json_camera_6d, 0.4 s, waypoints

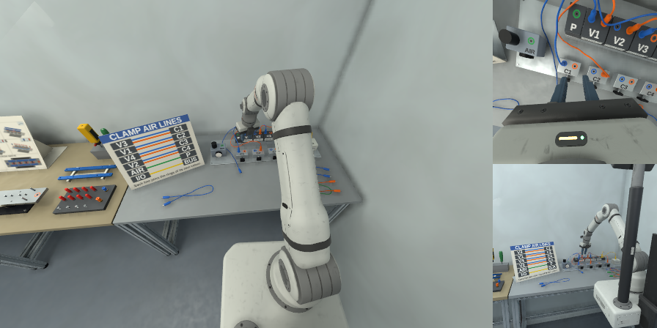R -2 -145 902, -10 47 88, 90 -33 27, 30. Base. Camera 755, 0 -65 -76
{"arm": {"position": [-0.002, -0.145, 0.902], "rotation": [-0.419, -0.819, 0.391, 0.903, -0.330, 0.275], "gripper": 0.030}, "base": [0.000, 0.000, 0.000]}

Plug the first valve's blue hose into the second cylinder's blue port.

{"arm": {"position": [-0.034, -0.069, 0.898], "rotation": [-0.397, -0.529, 0.750, 0.913, -0.312, 0.264], "gripper": 0.030}, "base": [0.000, 0.000, 0.000]}
